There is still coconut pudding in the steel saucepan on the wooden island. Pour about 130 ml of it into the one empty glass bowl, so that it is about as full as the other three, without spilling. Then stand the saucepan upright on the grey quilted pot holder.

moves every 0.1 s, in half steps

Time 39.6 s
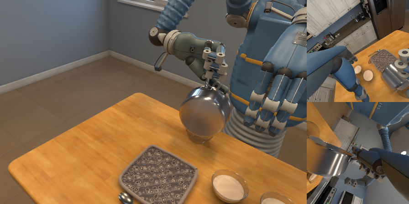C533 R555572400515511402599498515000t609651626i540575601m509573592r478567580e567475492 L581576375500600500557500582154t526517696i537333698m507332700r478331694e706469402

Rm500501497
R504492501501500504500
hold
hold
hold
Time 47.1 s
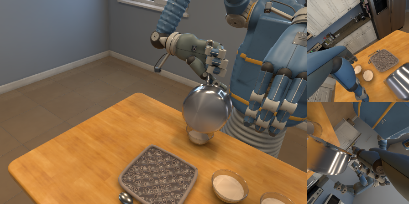C533 R561571412523492403597511522000t609651626i540575599m509573591r478567580e558474500 L581576375500600500557500582154t526517696i537333698m507332700r478331694e706469402

R513494530487494507500e454520533
R515496540481492508500e452524532
R518500549478490511500
R520502553476490512500
R520502551478490511500e453534527
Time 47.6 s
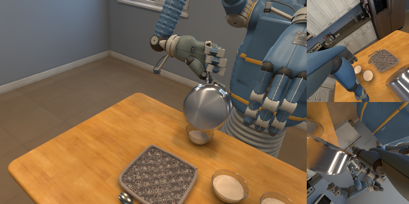C533 R564571420528481406595518524000t609652625i540575599m509573591r478567579e550477507 L581576375500600500558500582154t526517696i537333698m507332700r478331694e706469402

R516502543479490509500e443538540
R512500534483492508500i501500497e451534536
R508498525487494507500
hold
hold
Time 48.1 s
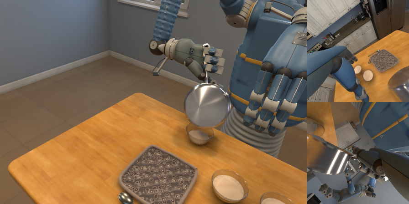C533 R566572427533472410593524526000t609652625i541574599m509573591r478567579e542481514 L581576375500600500558500582154t526517696i537333698m507332700r478331694e706469402

hold
Ri500501497
hold
R502494501497500503500
hold
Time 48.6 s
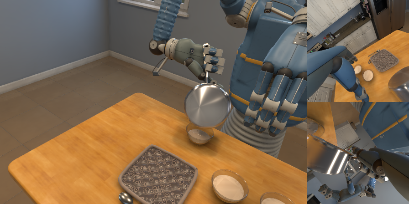C533 R566572427533472410593524527000t609652625i540574599m509573591r478567579e543480514 L581576375500600500557500582154t526517696i537333698m507332700r478331694e706469402

hold
hold
hold
R504492501497500503500
hold
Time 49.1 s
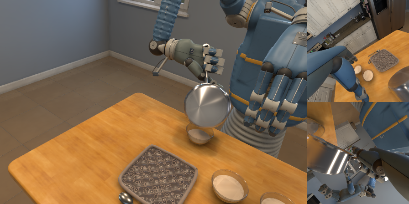C533 R566572427533471410593525526000t609652625i540574599m509573591r478567579e542481514 L581576375500600500557500582154t526517696i537333698m507332700r478331694e706469402

hold
R507490494497500507500
R509488488500500510500
R512486481501500514500
R513484476504502516500
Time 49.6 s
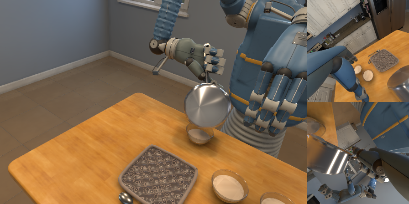C533 R567572426534473410592527527000t609652625i540574599m509573591r478567579e544479514 L581576375501600500557500582154t526517696i537333698m507332700r478331694e706469402

R512486479504502516500
R509486484503502512500
R506490490
Rm500501497
hold
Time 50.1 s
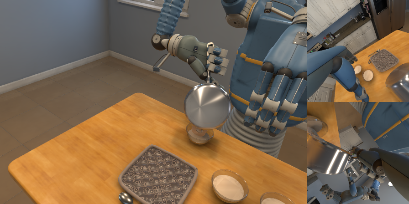C533 R568571422534477409591532527000t609652625i540574598m509573591r478567579e548475512 L581576375500600500557500582154t526517696i537333698m507332700r478331694e706469402

hold
hold
hold
hold
R504492501499500506500
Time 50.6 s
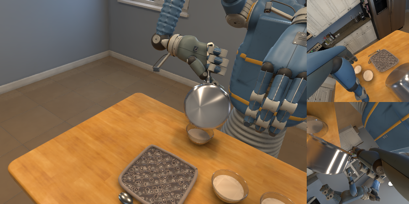C533 R568571422534477409591531527000t609652625i540574598m509573591r478567579e548475512 L581576375500600500557500582154t526517696i537333698m507332700r478331694e706469402

hold
hold
hold
hold
R506496507493500504500
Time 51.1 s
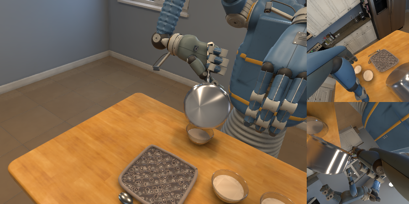C533 R568571423535478409591532527000t609652625i540574598m509573591r478567579e549474512 L581576375500600500557500582154t526517696i537333698m507332700r478331694e706469402

R508498515489498507500
R513502528485494508500
R513504538482492510500
R516508550476490512500
R517512556472490513500
